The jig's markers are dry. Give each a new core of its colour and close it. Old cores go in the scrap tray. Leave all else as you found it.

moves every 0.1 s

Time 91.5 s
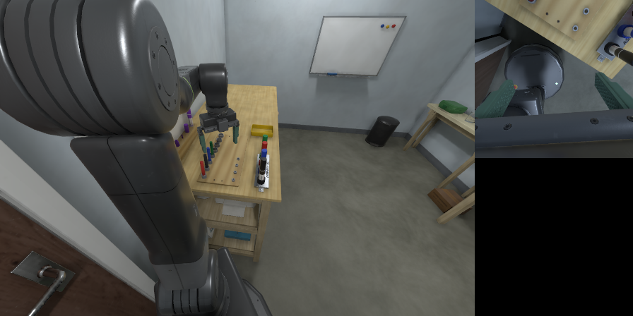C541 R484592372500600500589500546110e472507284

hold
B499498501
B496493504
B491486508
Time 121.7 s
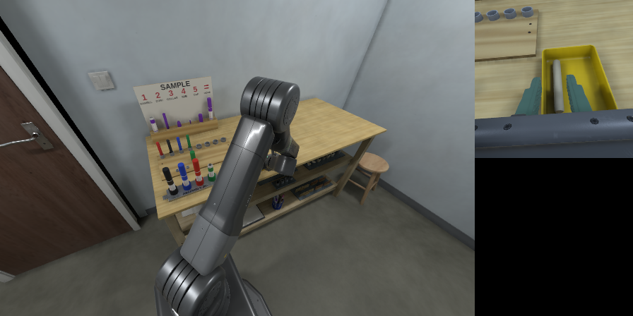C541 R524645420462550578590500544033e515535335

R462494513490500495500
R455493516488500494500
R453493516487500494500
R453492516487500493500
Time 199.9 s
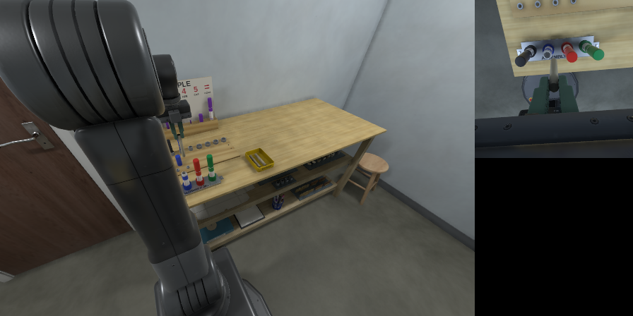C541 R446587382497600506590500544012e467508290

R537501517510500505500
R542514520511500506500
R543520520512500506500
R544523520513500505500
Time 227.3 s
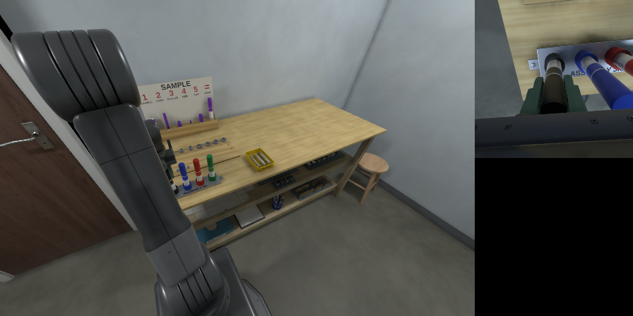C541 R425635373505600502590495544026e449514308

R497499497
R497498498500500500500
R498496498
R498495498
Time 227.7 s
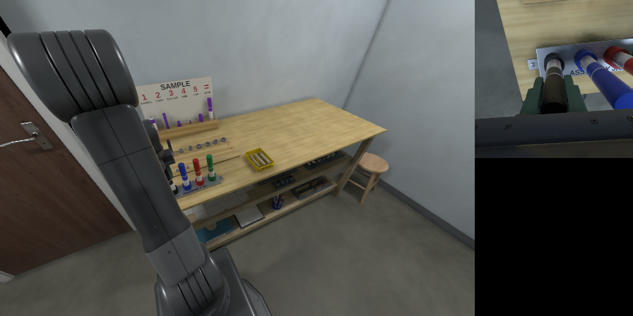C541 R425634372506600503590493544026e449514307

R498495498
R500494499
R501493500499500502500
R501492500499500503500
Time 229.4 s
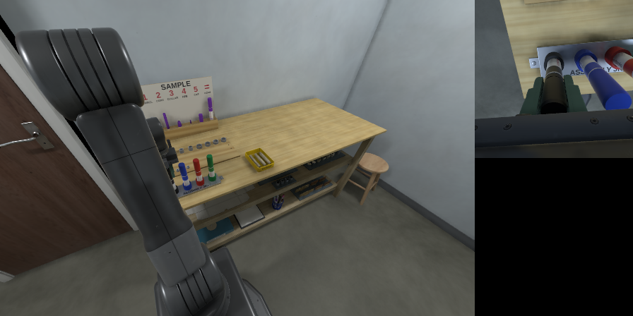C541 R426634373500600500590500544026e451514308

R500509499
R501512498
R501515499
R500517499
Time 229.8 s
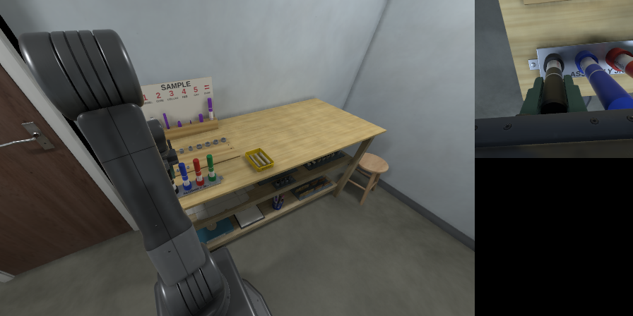C540 R426635374500600501590500544026e450515309

R500512499
R500508499
R500506499
R500504499
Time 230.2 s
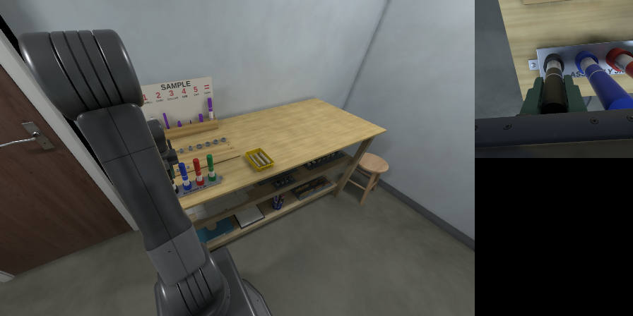C540 R426635373500600501590500544026e450515309

hold
hold
R500503499501500497500
R500503499503500493500
R500503499504500491500
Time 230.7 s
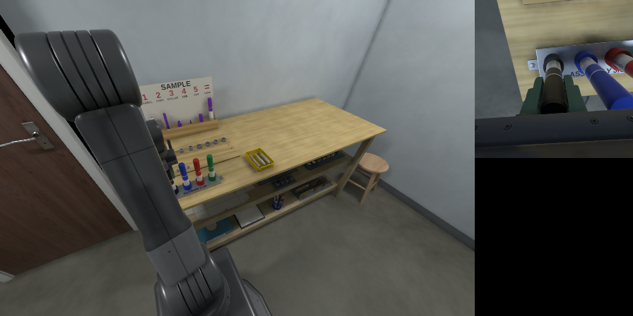C540 R426635373504600502590496544026e450515308

R501504499505500490500
R502505500504500490500
R502505500504500490500
hold
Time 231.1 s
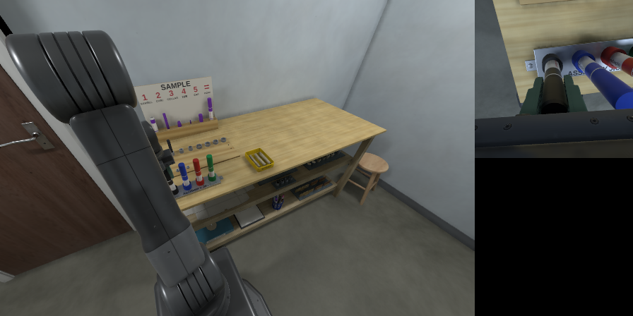C540 R425635373510599506589489543026e448515308

R503504500
R503502500
R503499500502500494500
R503496500
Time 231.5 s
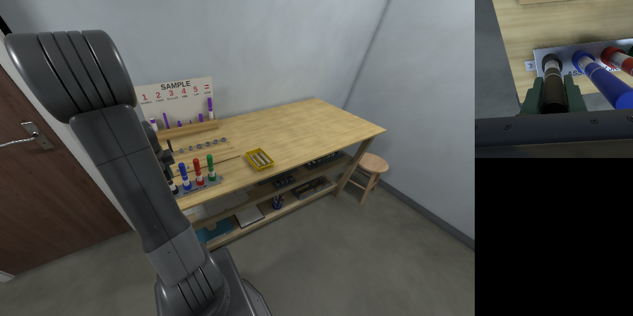C541 R425635372510599505589489543027e448515307

R503493500502500495500
R502490500501500497500
R500492499499500502500
R501492500497500506500
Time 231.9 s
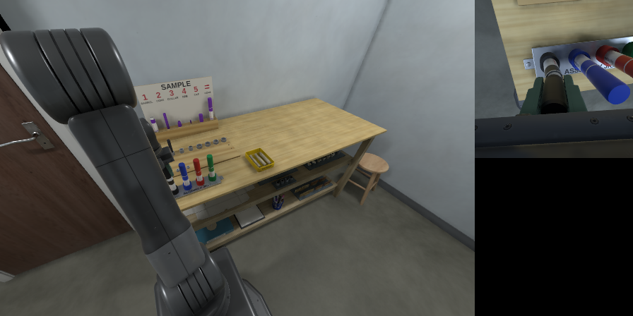C541 R426632373511599505589488543026e449514306

R502493500496500508500
R502495500496500508500
R501496500497500507500
hold
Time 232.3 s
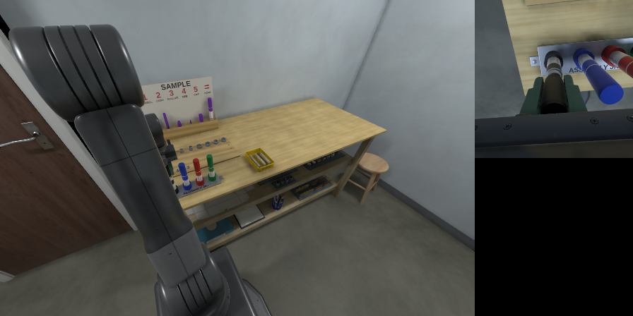C541 R426630373500600500590500544026e452513305

hold
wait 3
R501500499
R501501499
hold
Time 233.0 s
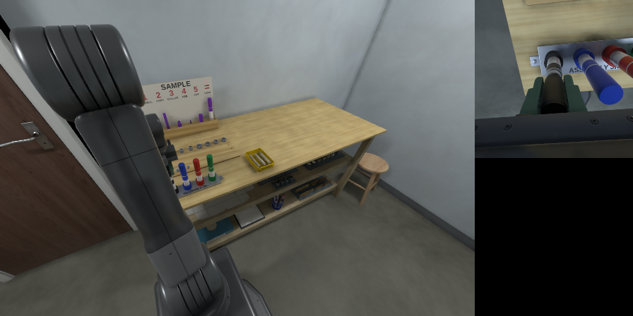C541 R426630373500600500590500544026e453513305

hold
hold
R499494502
R497491507
R491499518
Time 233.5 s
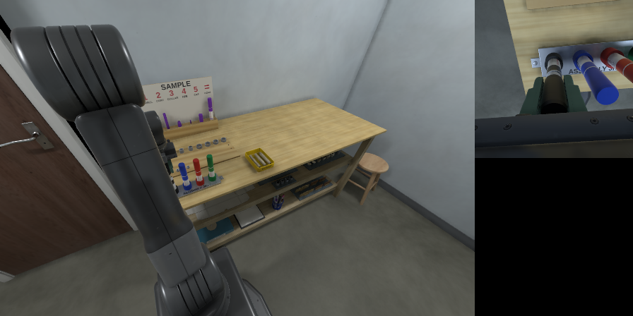C540 R425628375500600500590500544026e452513306

R485510529
R481520538
R480525541
R480527542501500501500
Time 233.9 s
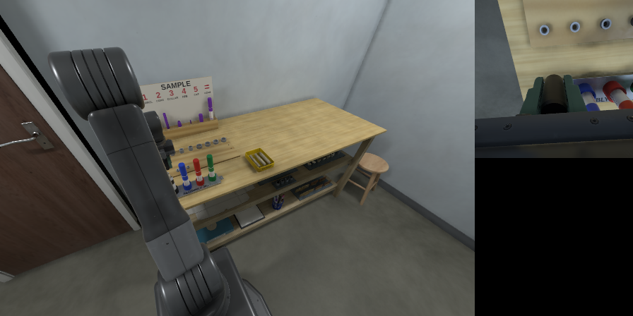C541 R417637392500600500590500544026e444521320

R480528542
R481528541
R481529539
R484528532
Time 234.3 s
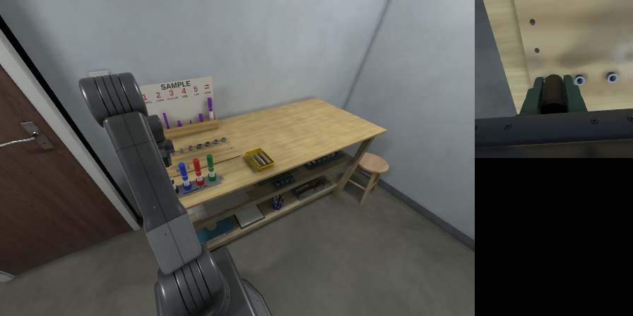C541 R409650409500600500590500544026e435534337

R489526522502500500500
R495520511
R498515503
R500508499
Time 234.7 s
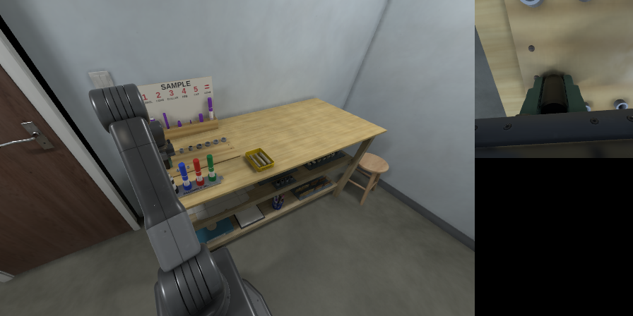C541 R407658414500600502590499544026e431542343

hold
hold
R501501499500500500510
R501501499500500500507
hold
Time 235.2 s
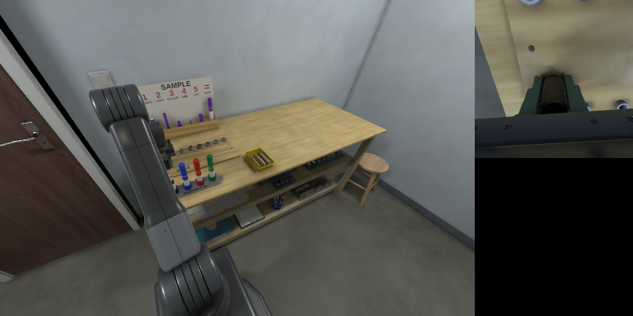C541 R407658414500600502590499544036e431542344

hold
R502498495
R506493489
R510485480500500500500
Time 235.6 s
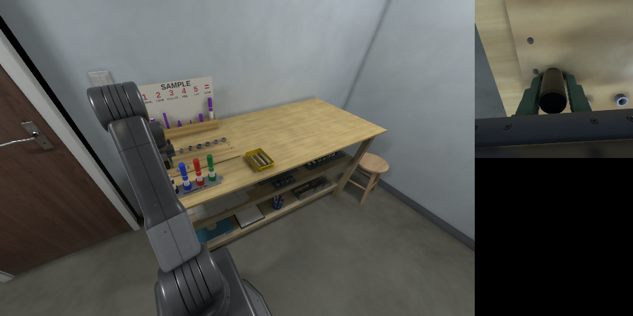C541 R408657410500600502590499544033e432541342

R514478471
R517475464
R519474462499500500500
R519473462
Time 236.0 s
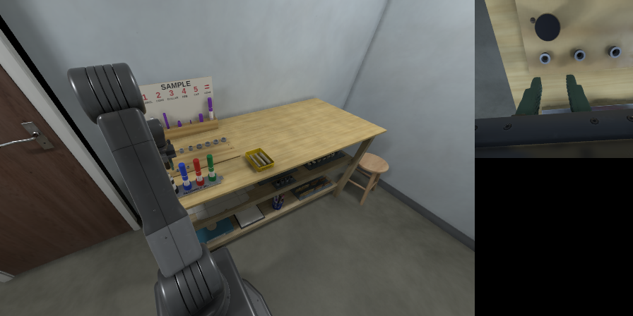C541 R415646396500600501590500544033e438529330

R519473462
R518474462
R519474462
R517477465
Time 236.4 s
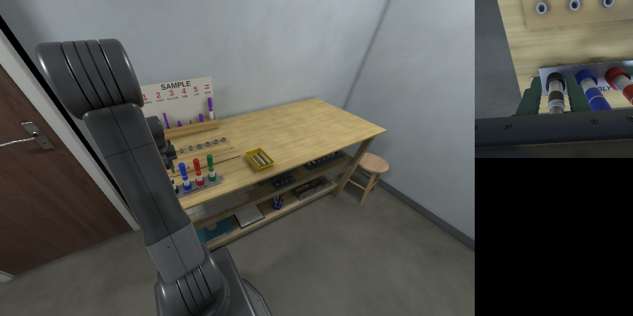C541 R423635380500600501590500544033e447518315

R514481471
R509490481
R505501490499500500500
R502507497
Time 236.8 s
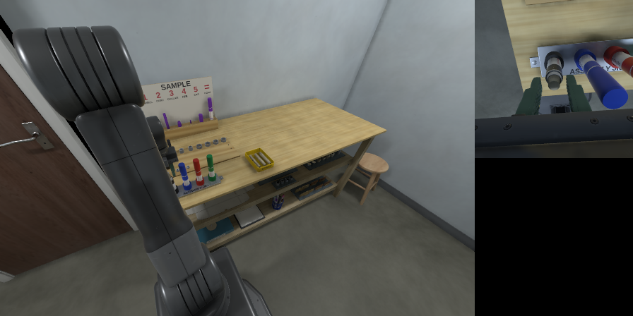C540 R426632373500600500590500544033e452514307

hold
hold
R500499499
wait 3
R500499500
hold
hold
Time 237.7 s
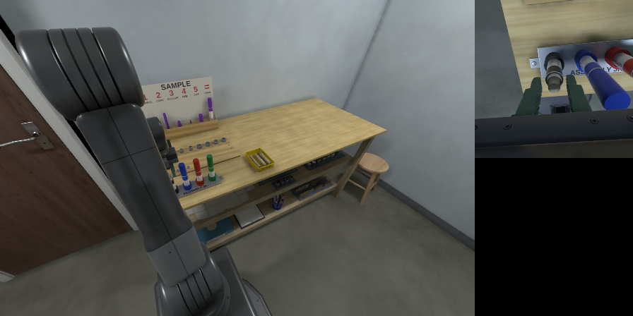C541 R426633373500600500590500544033e451514307

hold
R500499499500500500478
hold
hold
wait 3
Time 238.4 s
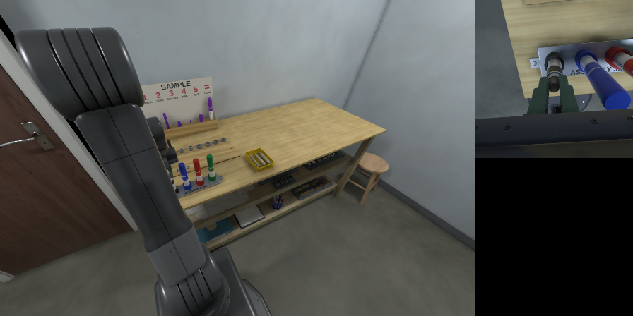C541 R426633373500600500590500544013e451514307

hold
hold
R501494499
R501483499
R500469500
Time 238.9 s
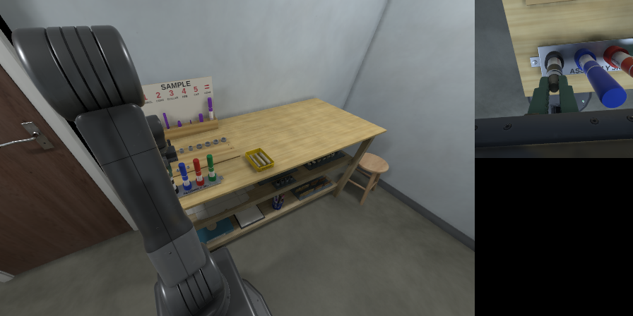C541 R426630373500600500590500544012e453513305

R500456499
R501447499
R501445499
R502445501
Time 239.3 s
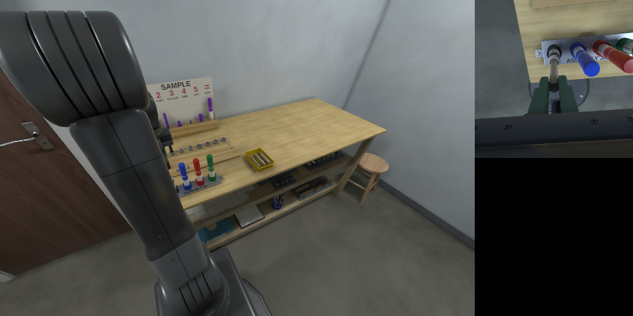C541 R426609373500600500590500544012e459510296

R505445502501500500500
R512450505503500501500
R521458509505500503500
R530474513507500504500
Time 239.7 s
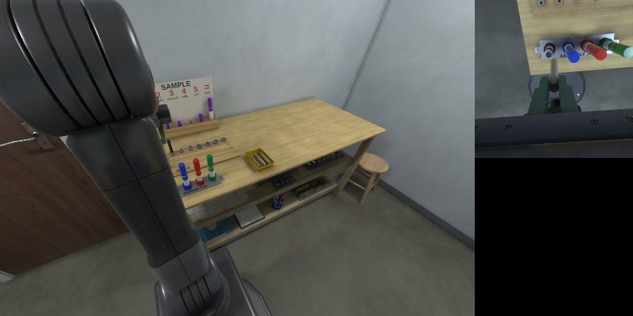C540 R431587375497600505590500544012e465508289

R538495517510500505500
R543512520512500505500
R545520521512500505500
R545523521512500505500
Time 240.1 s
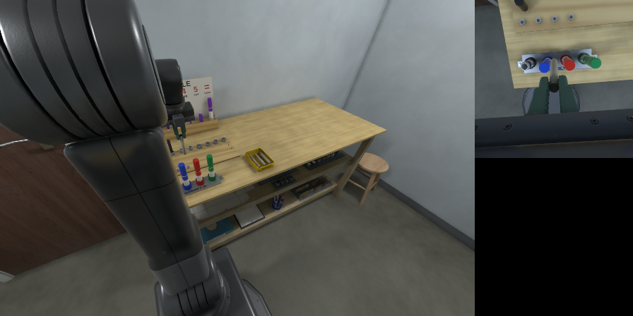C540 R449590384490597520590501544012e470507284

R545523521512500506500
R546523520513500506500
R546523520513500506500
R545523521513500505500
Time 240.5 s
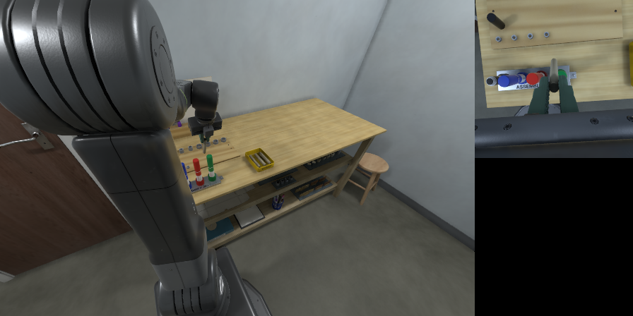C540 R468599392480591537590501544012e471508286

R545523521513500505500
R545522520513500506500
R546522520512500506500
R546521520512500506500
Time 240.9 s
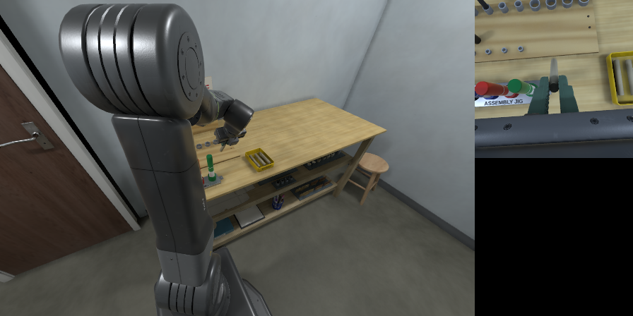C541 R488609401473580553589501545012e476509298

R545521520513500505500
R544521520513499505500
R544521520512499506500
R545521519512500506500
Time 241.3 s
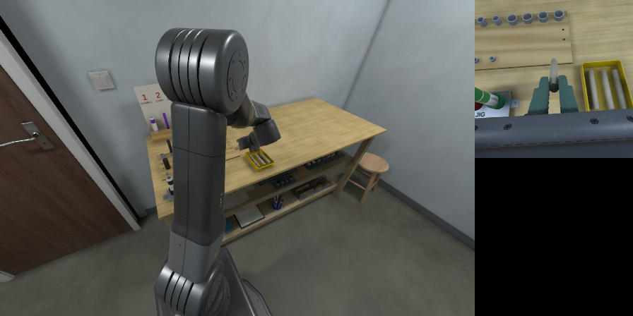C541 R507619410466566566589501545012e490515313

R545521519512500505500
R542523518512500505500
R538527516511500505500
R529527511508500504500
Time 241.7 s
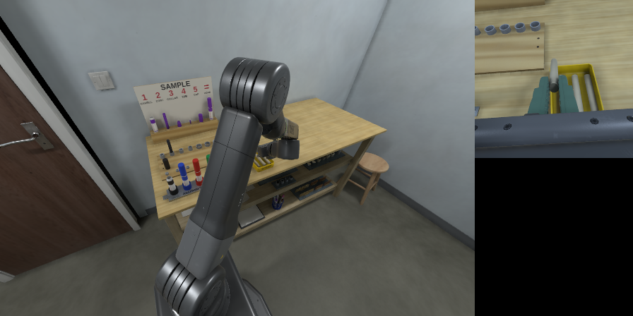C541 R526629418461551576589500546012e509527327

R516524506505500502500
R506516502
R501507500
hold
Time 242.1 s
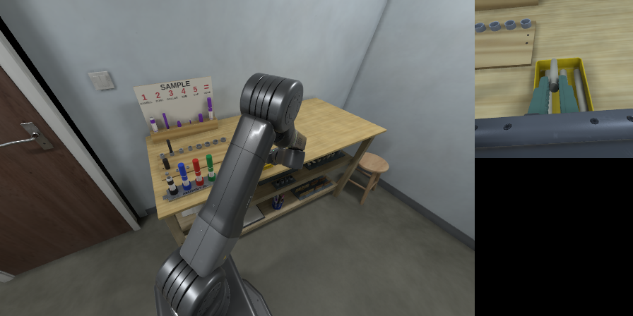C541 R531637420460547579589500546012e516533331

hold
hold
hold
R498499499
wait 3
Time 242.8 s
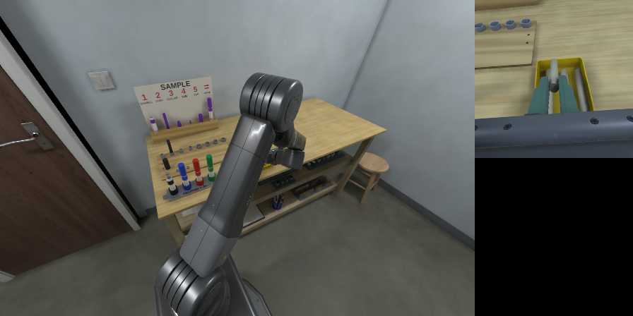C541 R530637420460547579589500546012e516533331

R499507501
R499515502
R498519502
R498516502500501500500
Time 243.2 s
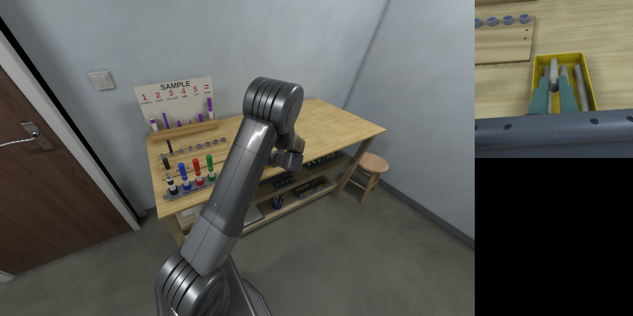C541 R530642421460547578589500546012e518536334

R499509501
R499502499
hold
R499499499
